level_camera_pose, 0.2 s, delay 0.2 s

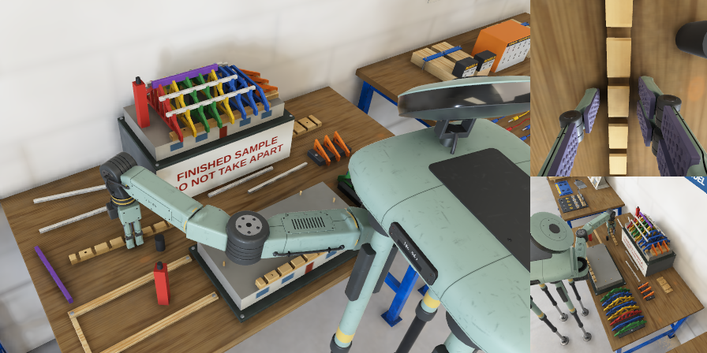R -300 1041 851, 0 100 0, 51 0 -86, 40. Base. Camera 1062, 5 68 73, 100 -7 0
R425760463500600500551500414040 B500500500

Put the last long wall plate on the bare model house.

R425760463500600500551500414010
